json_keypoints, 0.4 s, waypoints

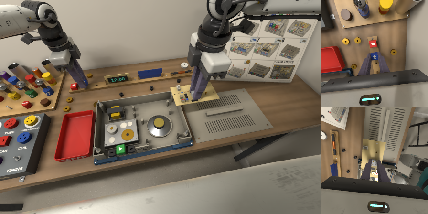R 416 -177 119, 0 0 -100, -100 -3 0, 21. L 616 240 40, 0 0 -100, 100 3 0, 25. Base. Head -10 55. Camera 141 -12 465, 56 -10 -82, -17 -99 0
{"right": {"points": [416.0, -176.8, 239.4, 436.7, -175.9, 119.5, 395.8, -177.1, 119.3]}, "left": {"points": [616.4, 240.3, 159.6, 638.8, 241.0, 39.6, 594.1, 239.9, 39.6]}, "base": [0.0, 0.0, 0.000], "head": [-0.173, 0.961]}

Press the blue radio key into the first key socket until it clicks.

{"right": {"points": [414.8, -176.5, 239.8, 425.2, -175.9, 119.9, 405.2, -176.4, 119.8]}, "left": {"points": [572.0, 217.6, 219.6, 581.9, 217.9, 99.6, 561.9, 217.7, 99.6]}, "base": [-0.6, 0.0, 0.000]}
